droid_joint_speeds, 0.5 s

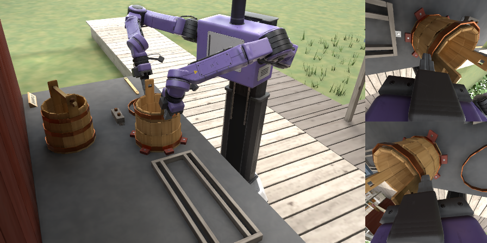R joints 114 62 66 120 -56 -66 92, 468 -144 973, 16 42 -89, -32 -83 -45, 0. L joints 119 22 48 79 -6 -74 28, 544 57 973, -17 -42 -89, -31 -83 45, 0. Torso joints 731. Base. Camera 1280 807 1595, -63 -58 -52, -68 73 1

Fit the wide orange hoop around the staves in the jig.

[-0.01, 0.00, -0.02, 0.00, -0.02, 0.03, -0.01, 1.00, -0.02, 0.00, -0.01, 0.00, -0.01, 0.02, -0.02, 1.00, 0.000, 0.000, 0.000, 0.000]
